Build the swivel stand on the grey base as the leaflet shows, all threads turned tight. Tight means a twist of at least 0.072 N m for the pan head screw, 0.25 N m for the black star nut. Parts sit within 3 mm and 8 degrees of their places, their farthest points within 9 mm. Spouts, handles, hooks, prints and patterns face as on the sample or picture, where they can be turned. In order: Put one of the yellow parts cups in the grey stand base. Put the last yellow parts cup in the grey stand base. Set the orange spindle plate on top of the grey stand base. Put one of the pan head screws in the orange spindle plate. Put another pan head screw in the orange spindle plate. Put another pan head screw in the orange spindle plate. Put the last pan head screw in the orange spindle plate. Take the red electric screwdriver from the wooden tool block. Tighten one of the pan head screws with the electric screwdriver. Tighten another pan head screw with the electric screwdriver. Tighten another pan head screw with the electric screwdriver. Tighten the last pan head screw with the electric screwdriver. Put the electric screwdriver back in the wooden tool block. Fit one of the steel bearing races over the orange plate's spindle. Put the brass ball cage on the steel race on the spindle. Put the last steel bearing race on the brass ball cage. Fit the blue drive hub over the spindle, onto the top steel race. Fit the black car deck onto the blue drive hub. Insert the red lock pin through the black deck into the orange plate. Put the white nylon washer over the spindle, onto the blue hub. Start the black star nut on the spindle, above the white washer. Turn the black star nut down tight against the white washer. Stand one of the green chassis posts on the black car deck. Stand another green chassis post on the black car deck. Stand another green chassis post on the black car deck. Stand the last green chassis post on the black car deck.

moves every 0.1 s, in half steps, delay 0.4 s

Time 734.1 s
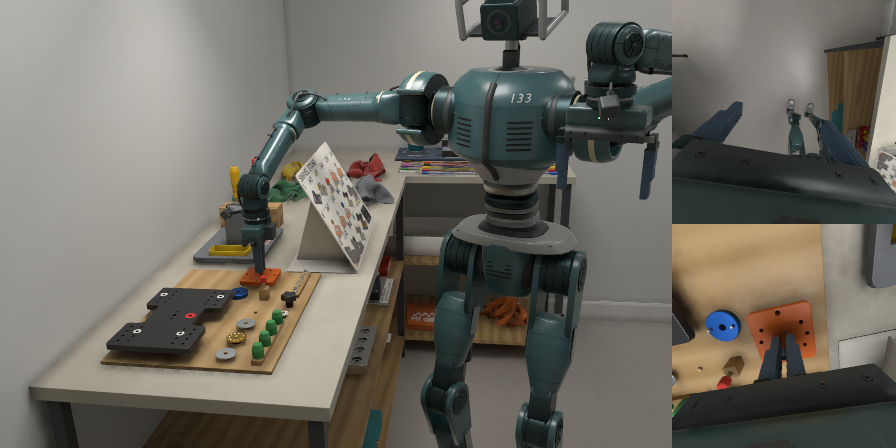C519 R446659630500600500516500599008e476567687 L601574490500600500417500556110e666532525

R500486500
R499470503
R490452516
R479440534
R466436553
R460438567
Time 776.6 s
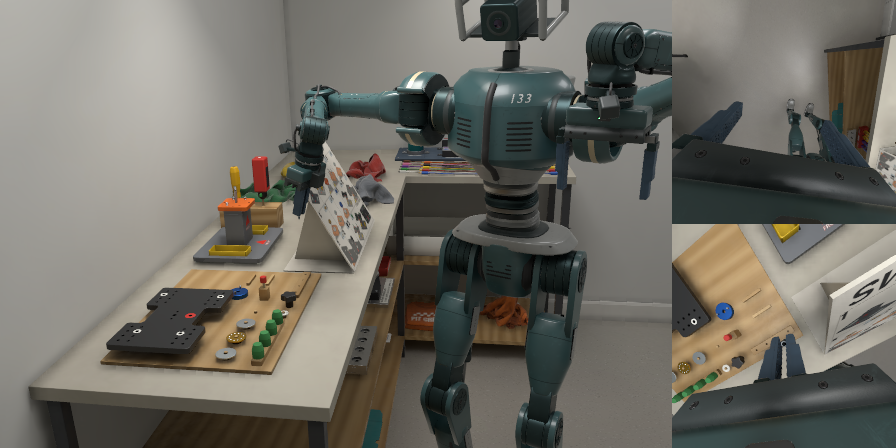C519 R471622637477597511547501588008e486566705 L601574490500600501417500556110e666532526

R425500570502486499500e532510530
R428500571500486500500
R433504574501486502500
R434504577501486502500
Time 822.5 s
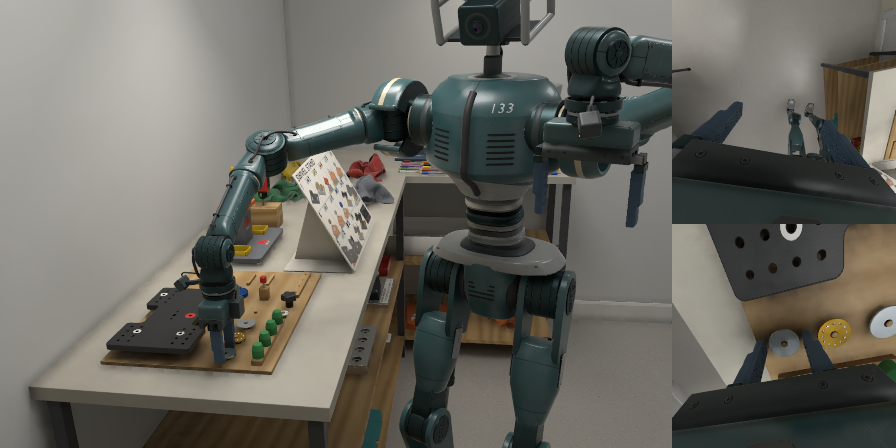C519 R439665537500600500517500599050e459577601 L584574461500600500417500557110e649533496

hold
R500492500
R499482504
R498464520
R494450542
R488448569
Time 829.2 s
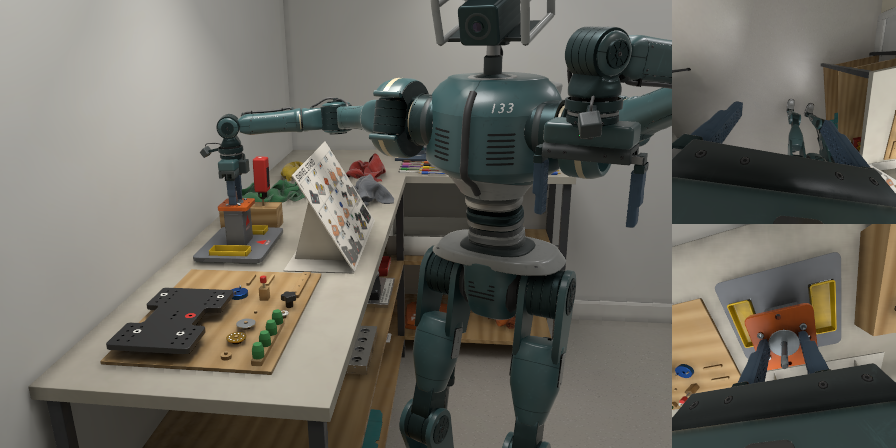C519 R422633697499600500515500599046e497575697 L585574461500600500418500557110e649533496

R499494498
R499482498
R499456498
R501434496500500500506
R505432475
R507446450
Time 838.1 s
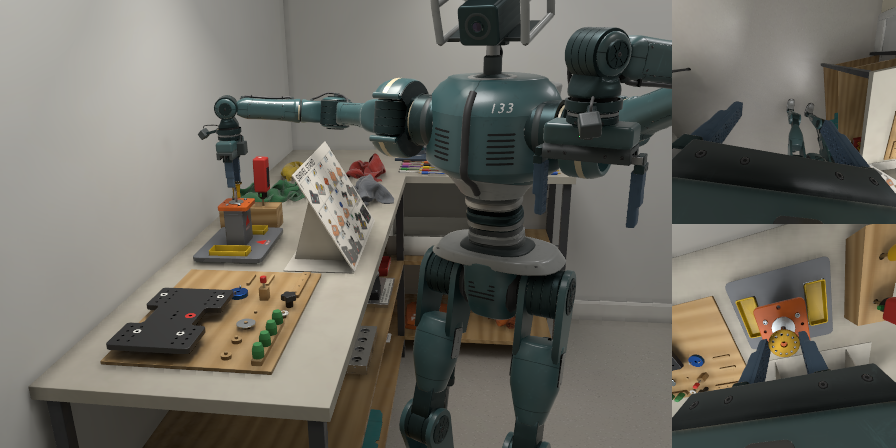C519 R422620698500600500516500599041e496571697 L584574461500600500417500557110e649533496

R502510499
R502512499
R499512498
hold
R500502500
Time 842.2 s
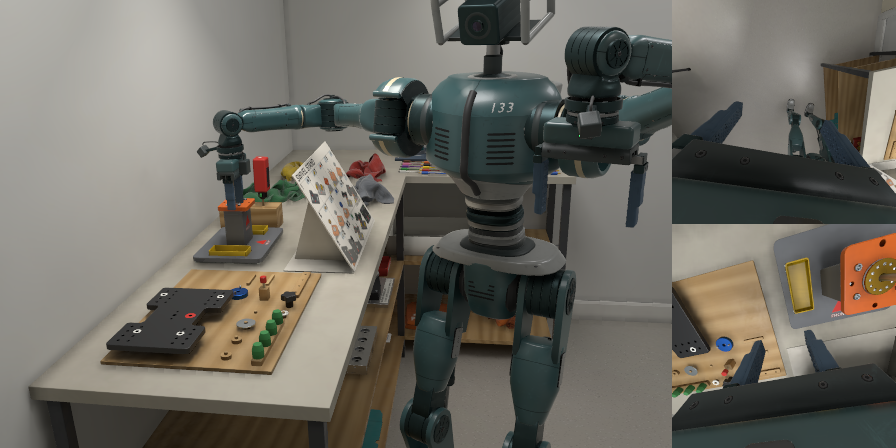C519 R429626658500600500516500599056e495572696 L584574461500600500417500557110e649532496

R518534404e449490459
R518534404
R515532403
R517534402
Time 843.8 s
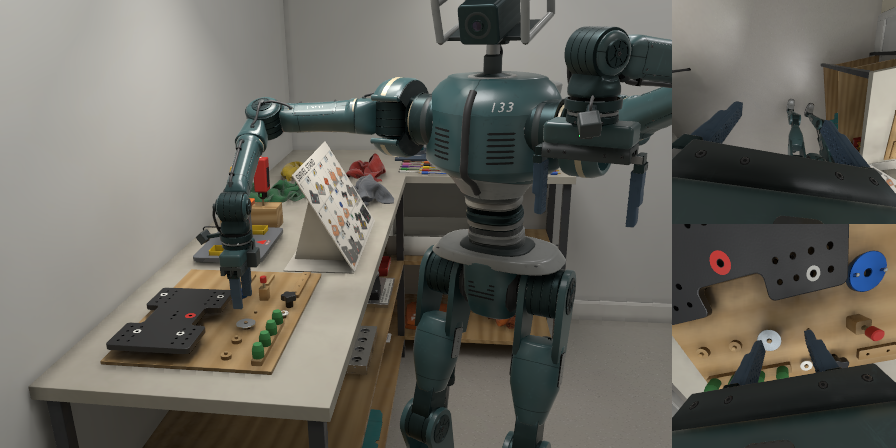C519 R443655577501600500516500599056e455565642 L584574461500600500418500557110e649532496

hold
hold
hold
hold
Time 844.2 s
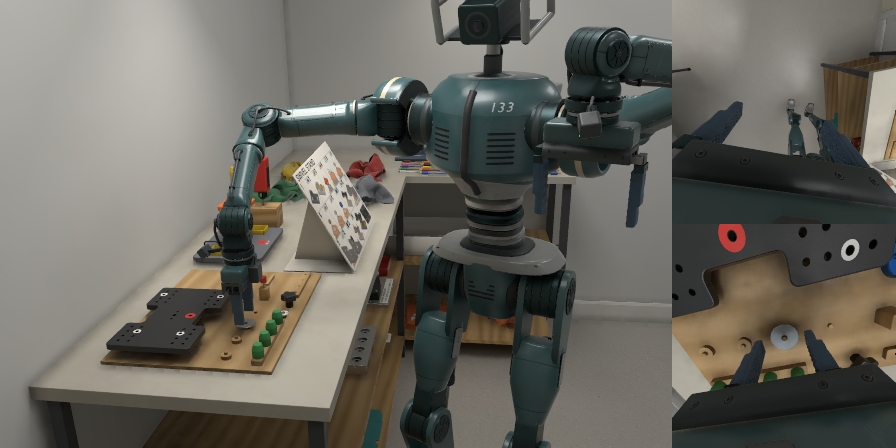C519 R445661569501600500516500599056e454567633 L584574461500600500418500557110e649532496

R503510501500500500494
R503520501
R502520499
R502514499
R500508500
hold
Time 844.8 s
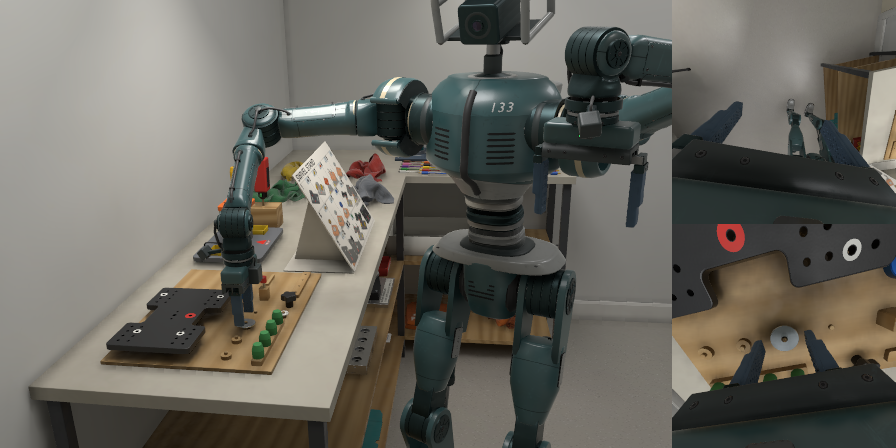C519 R445662569500600500516500599056e454567632 L584574461500600500417500557110e649532496

hold
R500500500500500500474
hold
hold
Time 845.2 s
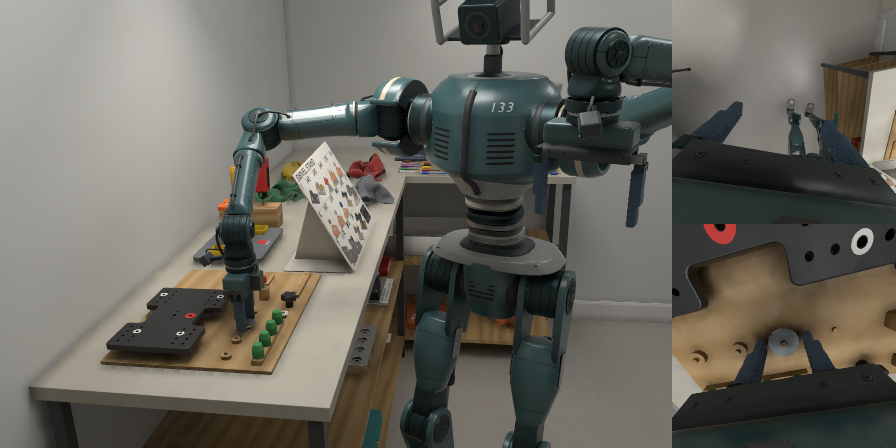C519 R445665569500600500516500599050e454569631 L584574461500600500417500557110e649532496

hold
hold
hold
R500492500
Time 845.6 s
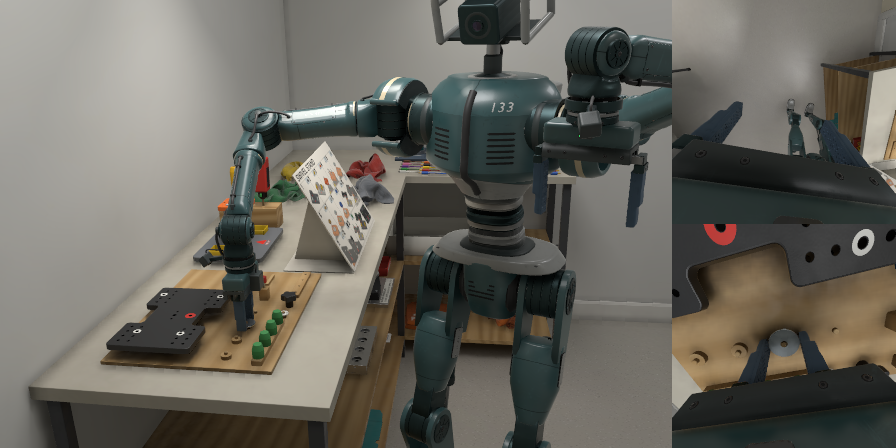C519 R445665569500600500516500599041e454569631 L584574461500600500417500557110e649532496

R499482504
R495466518
R494454540
R488452567
R483456587
R482462596
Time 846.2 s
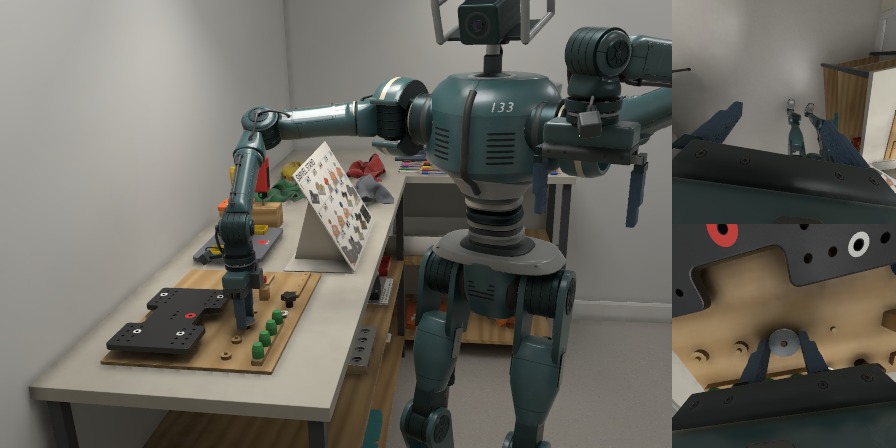C519 R445663569500600500516500599041e454568632 L584574461500600500417500557110e649532496

R483464598
R481466598
R481466598
R483466598e556516583
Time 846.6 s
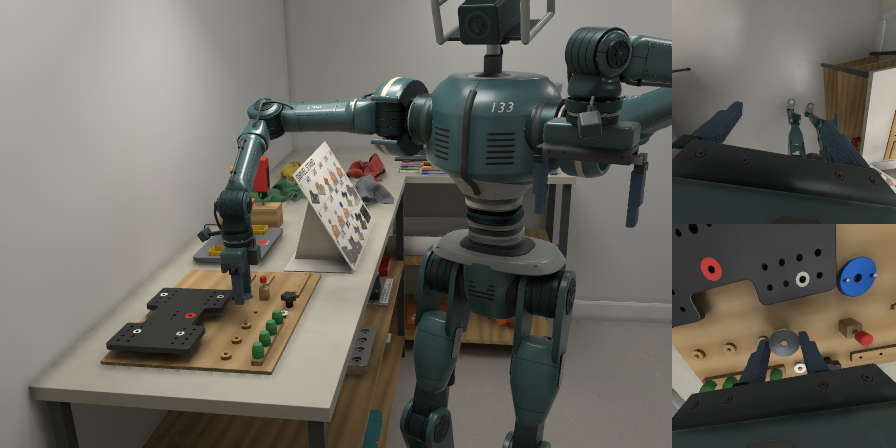C519 R443654583500600499516501599041e456565649 L584574461500600501418500557110e649532496

R483466598e558522576
R483466598e559526567
R483466598
R483466598
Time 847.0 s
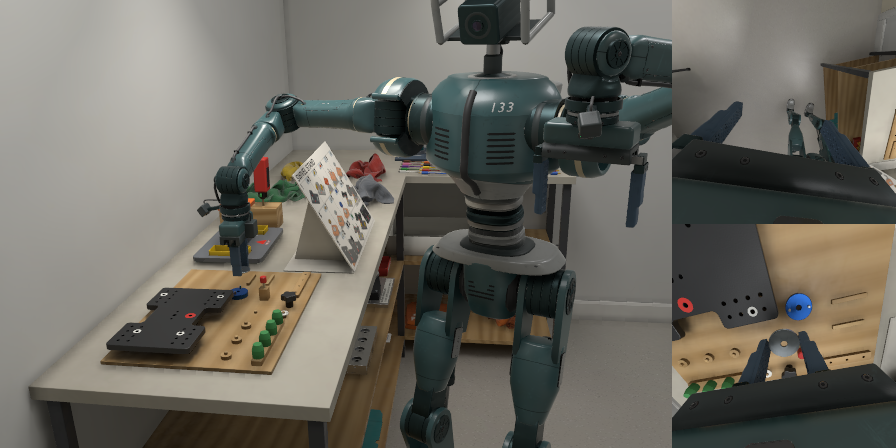C519 R439646604500600499516501599041e466566670 L584574461500600501417500557110e649532496

R481466598
R480466596
R482466596
R483466598e539510523
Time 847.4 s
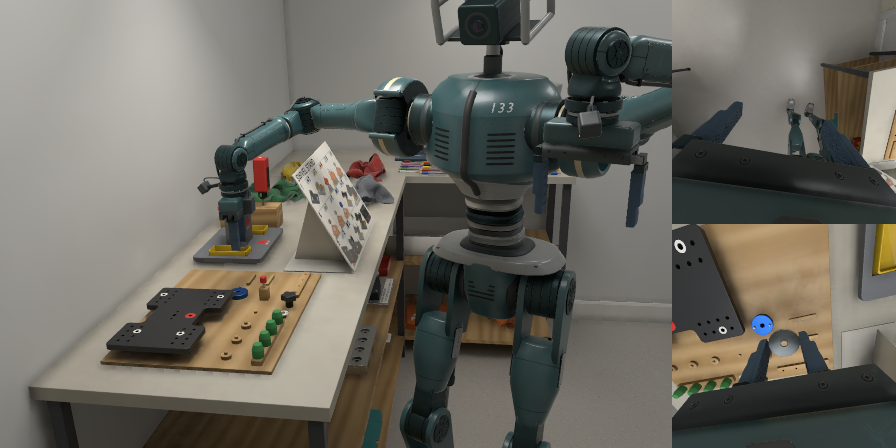C519 R435638625500600499516501599041e479571685 L584574461500600501417500557110e649533496

R483466598
R480466596
R480466596
R482466596
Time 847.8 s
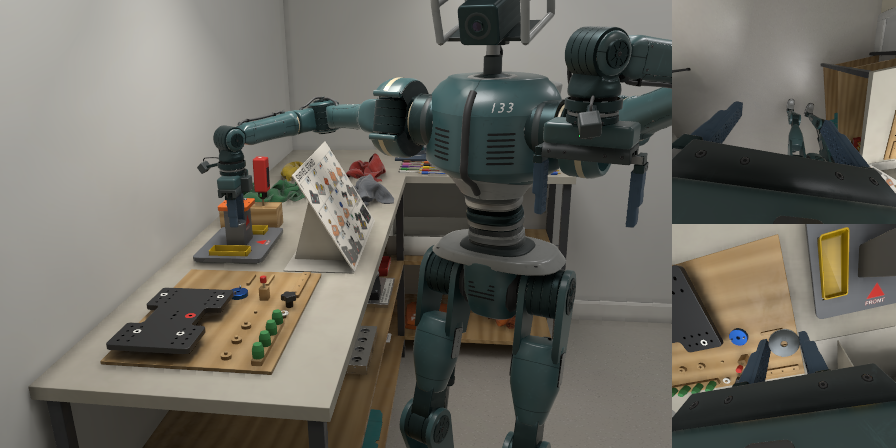C519 R431631646500600499516501599041e490573693 L584574461500600500417500557110e649533496

R482468596
R481472598e505496503
R482480596e500498500
R485492580
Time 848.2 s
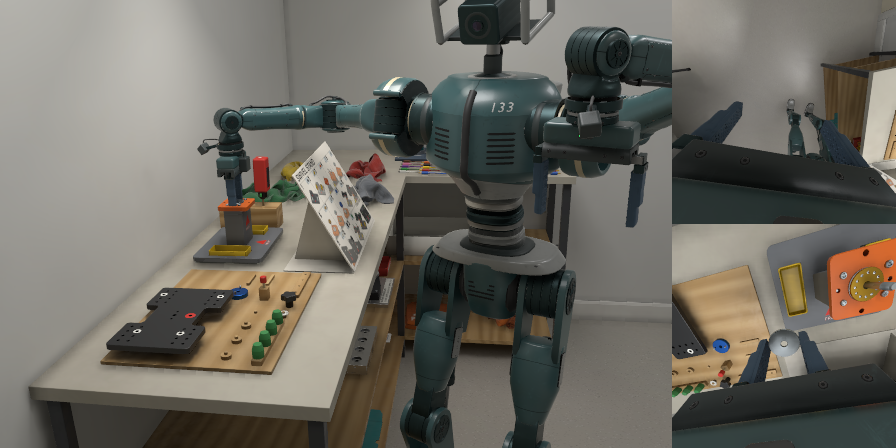C519 R428624665500600499516501599041e496573697 L584574461500600500417500557110e649532496

R490504560
R493514532
R497520509
R497514499
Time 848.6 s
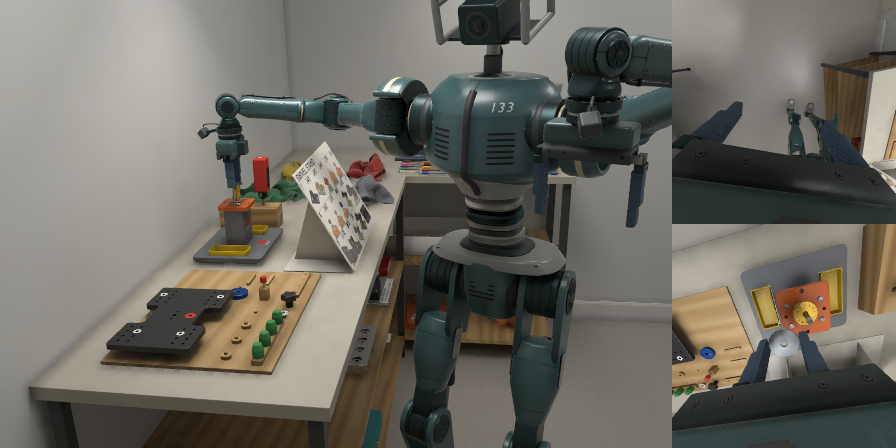C519 R424617689500600500516501599041e498572697 L584574461500600500417500556110e649533496

hold
R500500500
hold
hold
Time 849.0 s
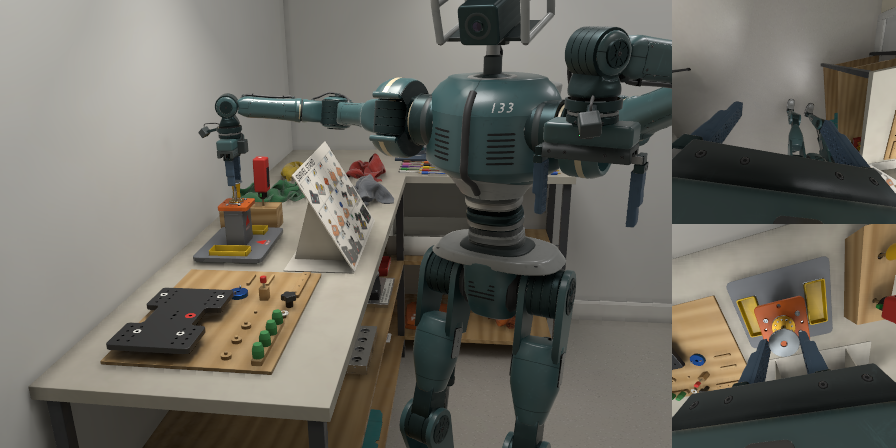C519 R422619697500600500516500599041e497572697 L584574461500600500417500557110e649533496

R500506500
R499512498
R499512498
R500510500
R500506500
hold
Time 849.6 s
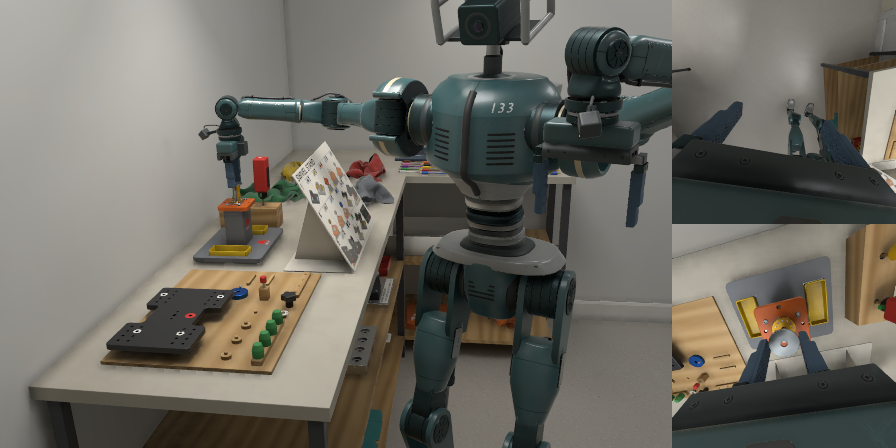C519 R422620697499600500516500599041e497572697 L584574461500600500418500557110e649533496

R500500500
hold
R500504500
R500522500
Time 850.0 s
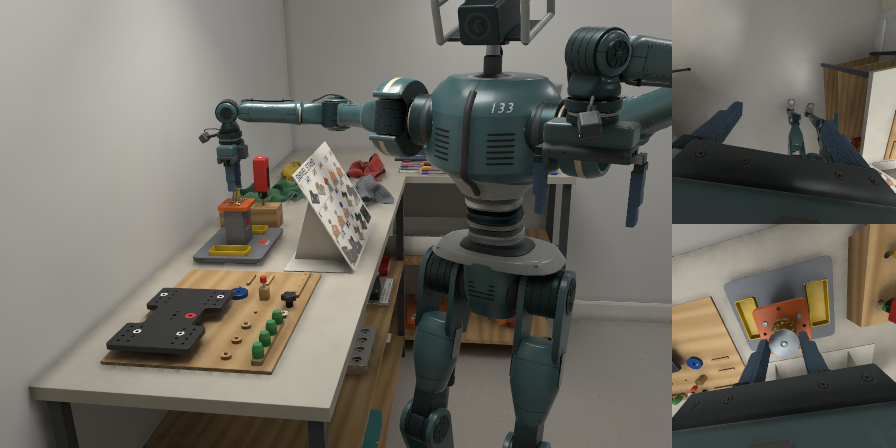C519 R422623697499600500516500599041e497572697 L584574461500600500418500557110e649533496

R500540500
R500540500
R500534500
R502516499
R502504499
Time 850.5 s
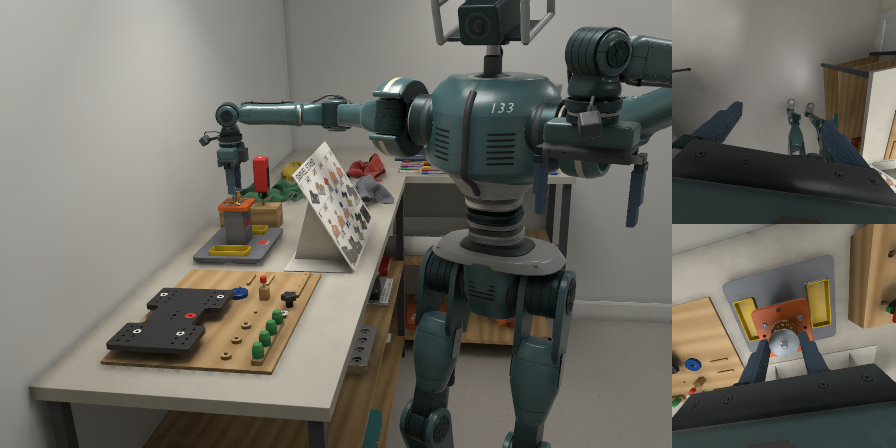C519 R422626697499600501516500599041e497573697 L585574461500600500418500557110e649533496

hold
hold
R500504500499500498510
R500504500499500498509
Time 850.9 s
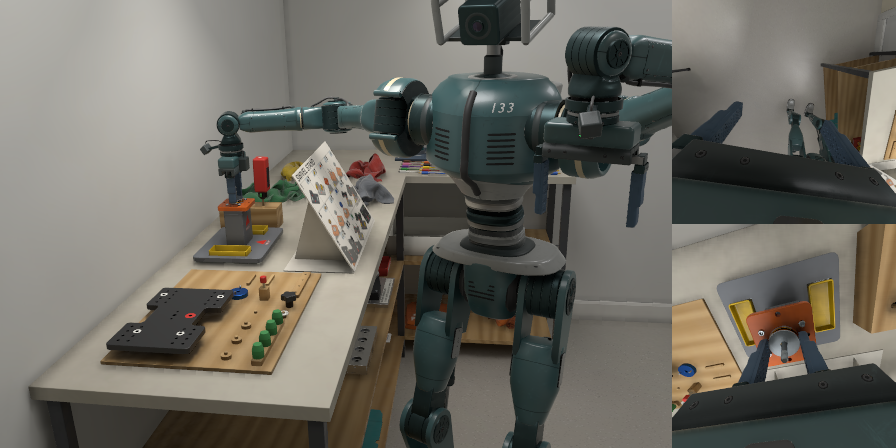C519 R422631697499600500516500599041e497574697 L585574461500600500417500557110e649533496

hold
R500502500
hold
hold
hold
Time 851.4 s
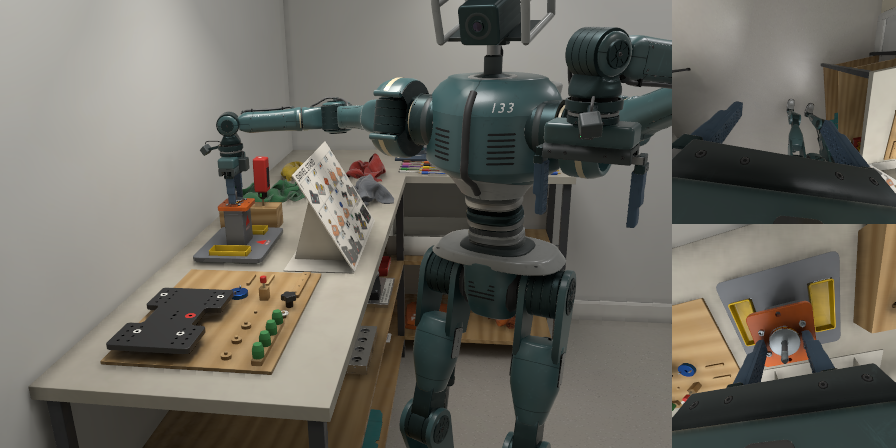C519 R422632697500600500516500599050e497574697 L585574461500600500417500557110e649533496

R500492500
R500480500
R502456499
R502436493500500500512
R504438467500496500500e503490501
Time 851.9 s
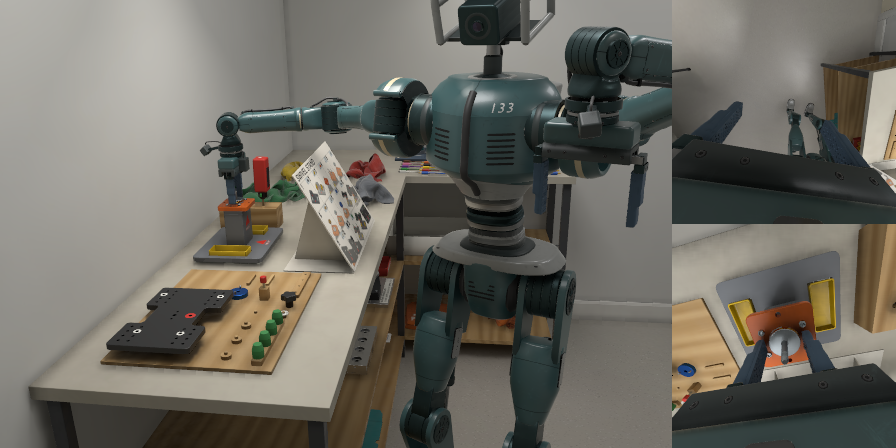C519 R422632697500600500516500599050e497574697 L584574461500600500417500556110e649533496

R507456437500490500500
R511486415500486500500
R514514403500484500500
R513534402500486500500e492512494
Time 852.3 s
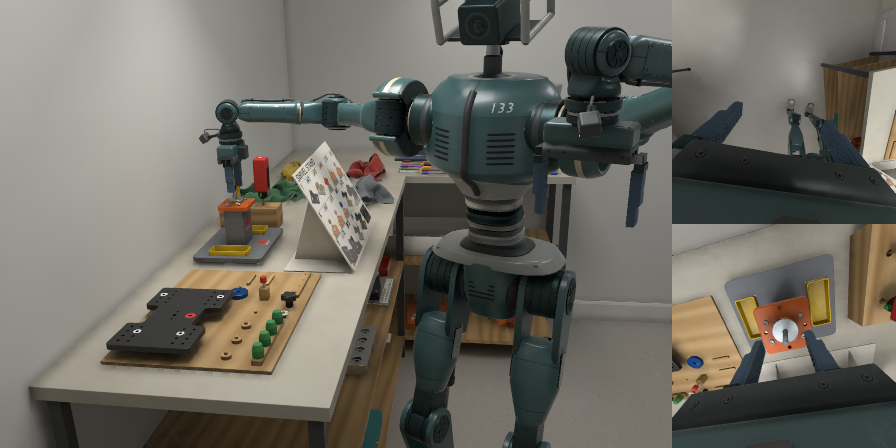C519 R423621696500600500516500599060e497572697 L584574461500600500417500557110e649533496

R514544403500486500500e487512492
R512550404500486500500e482510489
R512550406499486498500
R514548405497486499500
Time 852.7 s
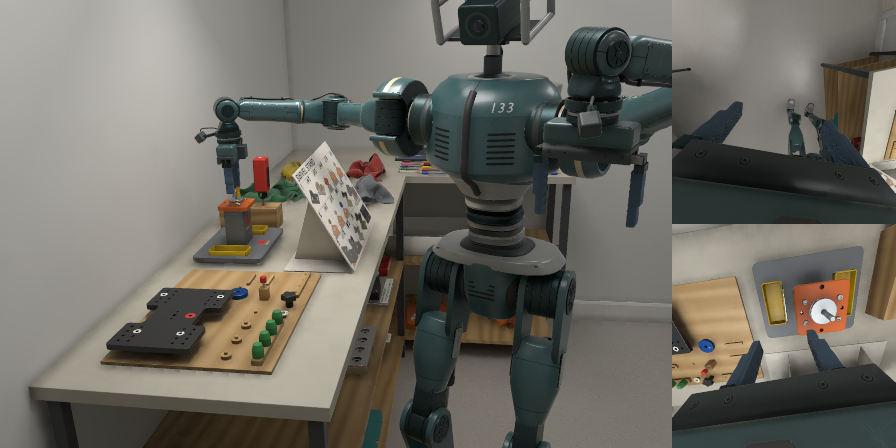C519 R425620677499600500505500600062e497572697 L584574461500600500418500557110e649532496

R514548405498484501500
R512548406500484500500
R512548404500486500500
R514548403498486501500
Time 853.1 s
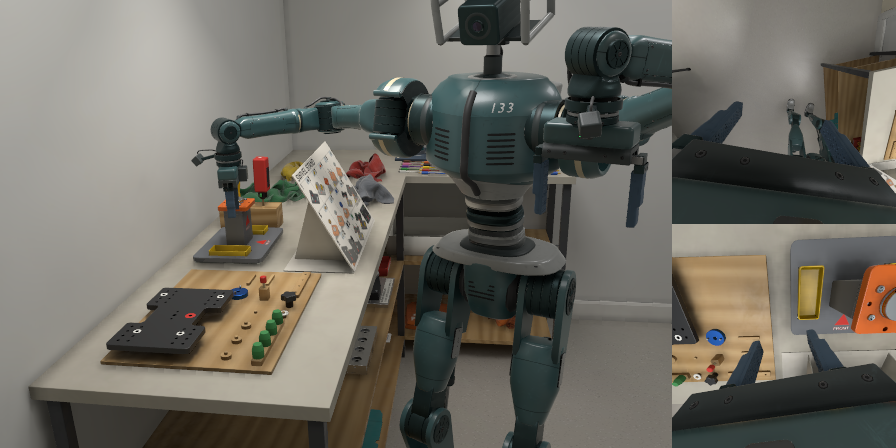C519 R427629659500600501496499600062e493574695 L585574461500600500417500556110e649533496

R514548405498486501500
R512548406500486500500
R511548408500486500500
R510544426498488501500
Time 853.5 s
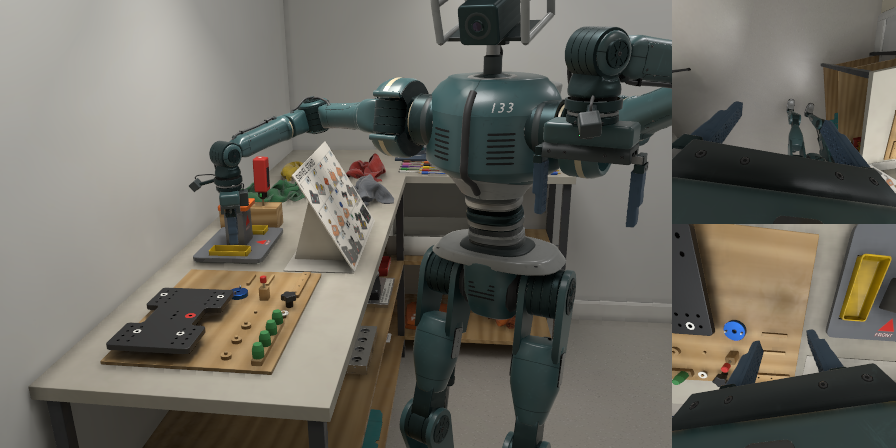C519 R430640638500600501485499599062e483571688 L584574461500600500417500557110e649532496

R508540445498492501500
R503534470
R501526491500498500500
R500514500
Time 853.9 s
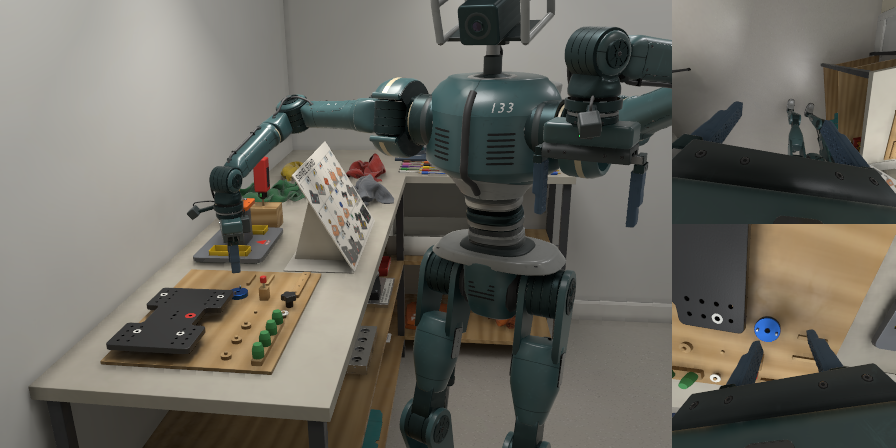C519 R433652615500600500473500596062e470568676 L584574461500600500417500557110e649532496

hold
hold
hold
hold
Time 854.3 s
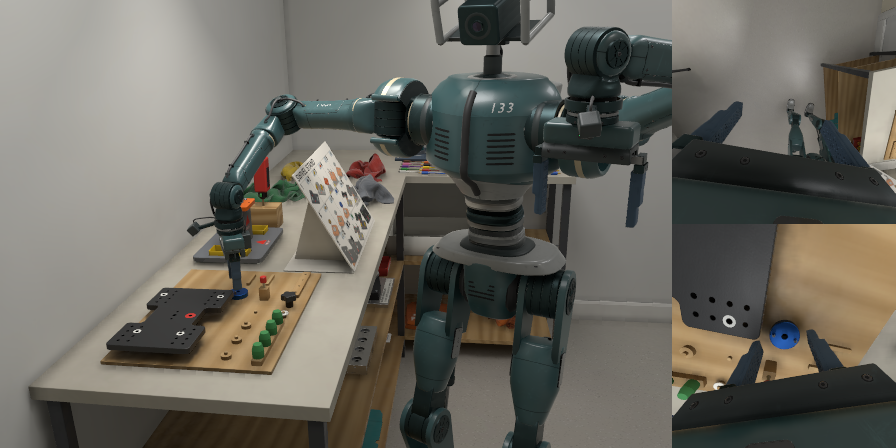C519 R434658610500600500471500596062e465567668 L584574461500600500418500557110e649532496

R503512501498500501494
R504524501
R504530501
R502528499
R500522500
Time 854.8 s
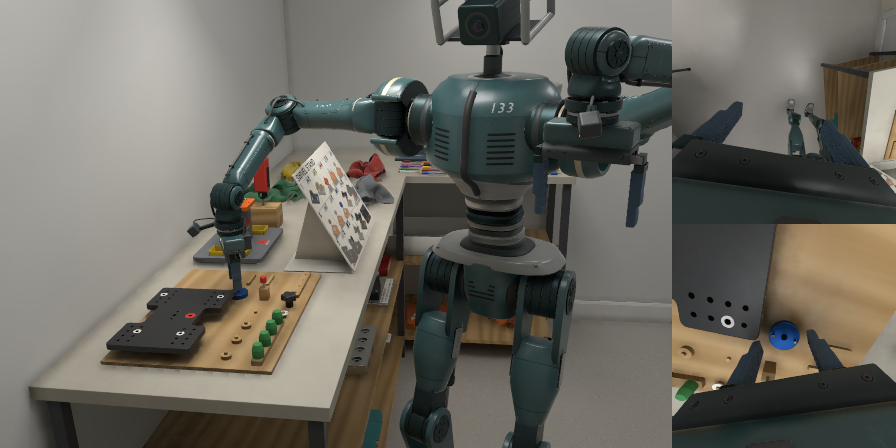C519 R434659610500600500471500596062e465567667 L584574461500600500417500557110e649533496

R500514500
hold
R500502500
R500500500500500500474
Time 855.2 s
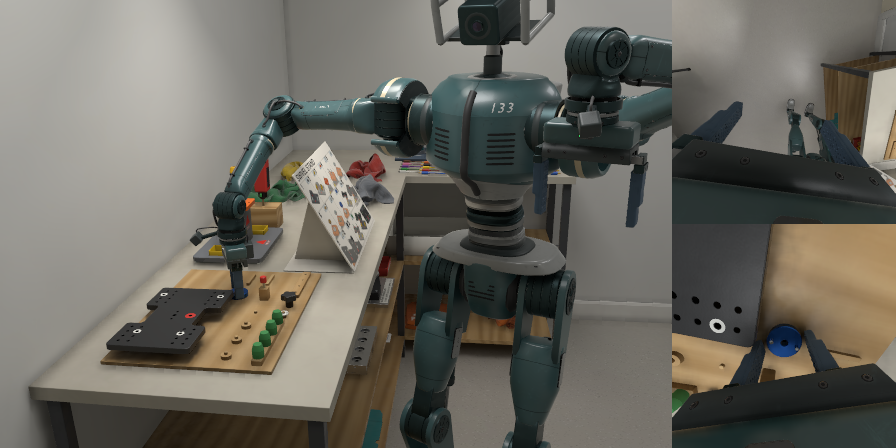C519 R434665610500600499471501596056e463567665 L584574461500600500417500557110e649533496

hold
hold
hold
hold
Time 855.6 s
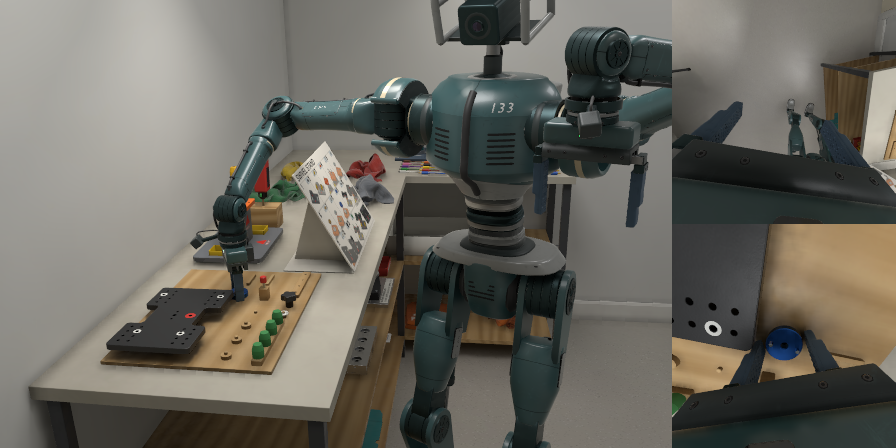C519 R434666610500600499471501596056e463567664 L584574461500600500417500557110e649533496

hold
R500484500
R501466502
R500446506
R498432515
R492432542
